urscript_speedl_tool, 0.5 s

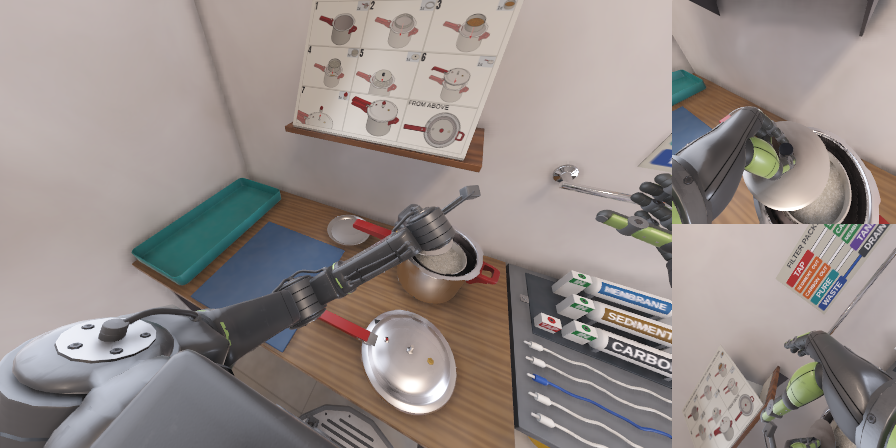R 373 171 220, -46 -16 88, 89 -10 45, 96, tips 15 -12 123, 21 106 124, 4 106 125, -13 107 122, -28 104 102. L 242 431 430, 55 80 24, 40 0 -92, 8, tips 15 -30 124, 15 -61 125, 6 -45 63, -10 -43 56, -22 -42 51. Base. Head 26 44. Camera 645, 0 69 72, 100 0 0

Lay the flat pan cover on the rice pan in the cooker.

speedl(in_tool([0.000, 0.001, 0.000, 0.00, 0.00, 0.00]), a=5) # right
rq_move(0) # right
set_thumb([0.000, 0.000, 0.000]) # right
set_index([0.000, 0.000, 0.000]) # right
set_middle([0.000, 0.000, 0.000]) # right
set_ring([0.000, 0.000, 0.000]) # right
set_little([0.000, 0.000, 0.000]) # right
speedl(in_tool([0.041, 0.062, 0.065, 0.00, 0.00, 0.00]), a=5) # left
rq_move(255) # left
set_thumb([0.003, 0.000, 0.000]) # left
set_index([0.000, 0.000, 0.000]) # left
set_middle([0.000, 0.000, 0.000]) # left
set_ring([0.000, 0.000, 0.000]) # left
set_little([0.000, 0.000, 0.000]) # left
set_base([0.000, 0.000, 0.000])
set_head([0.00, 0.00])
